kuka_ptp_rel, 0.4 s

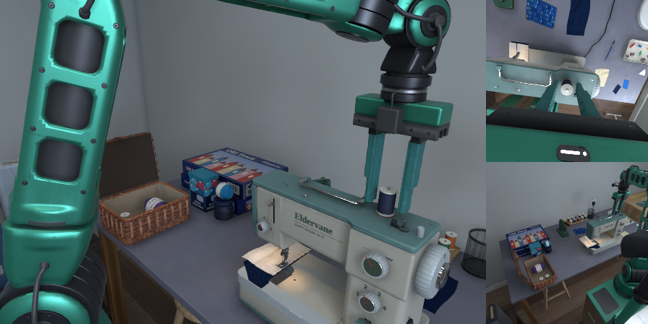R joints 30 10 2 97 0 73 -28, 716 -305 313, 0 0 -100, 0 -100 0, 46. Camera 175 -530 574, 65 68 -34, 73 -69 0

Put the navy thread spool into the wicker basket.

PTP_REL {A1 -0.07, A2 0.22, A3 -0.12, A4 0.54, A5 0.08, A6 -0.72, A7 -0.14}
GRIP(5.8)
